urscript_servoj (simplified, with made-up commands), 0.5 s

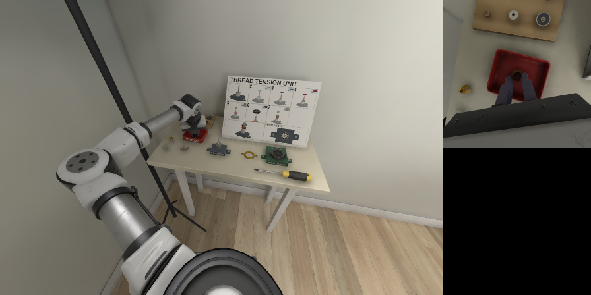R joints -59 99 90 91 99 72 -48, 870 151 30, 41 9 -91, 23 -97 0, 20. Torso joints 537. Base. Head 1 42. Camera 254 2 495, 74 2 -67, 2 -100 0
servoj([-1.0326, 1.7195, 1.5776, 1.5809, 1.7355, 1.2580, -0.8312])
rq_move(208)
set_torso([0.537])
set_base([0.000, 0.000, 0.0000])
set_head([0.0203, 0.7372])

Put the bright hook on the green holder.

servoj([-1.0477, 1.7721, 1.5230, 1.5320, 1.5586, 1.4154, -0.6882])
set_base([0.000, 0.000, 0.0001])
